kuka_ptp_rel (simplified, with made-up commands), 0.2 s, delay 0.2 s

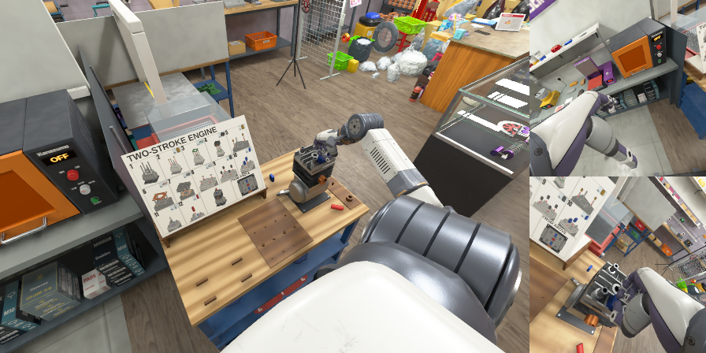R joints -14 47 37 89 56 -65 -15, 415 -637 243, 1 0 -100, 98 -20 1, 0, tips 17 37 105, 19 56 106, 6 44 74, -10 40 66, -21 39 60. L joints -13 67 52 117 85 -95 16, 394 468 514, 0 -17 -98, -100 -1 0, 96, tips 15 12 123, 21 -106 124, 4 -106 125, -13 -107 122, -28 -104 102. Torso joints 904. Base. Head -44 47. Camera 106 -53 816, 49 -48 -73, -70 -72 0

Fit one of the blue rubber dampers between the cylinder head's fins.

R: PTP_REL {A1 -0.03, A2 0.00, A3 0.03, A4 0.06, A5 -0.01, A6 -0.03, A7 0.03}
R: SET_thumb({thumb_x 0.7, thumb_y 5.8, thumb_z -3.7})
R: SET_index({index_x 0.3, index_y -6.0, index_z -3.9})
R: SET_middle({middle_x 0.4, middle_y 0.0, middle_z -3.1})
R: SET_ring({ring_x 0.0, ring_y 0.0, ring_z -2.5})
R: SET_little({little_x -0.3, little_y 0.4, little_z -2.9})
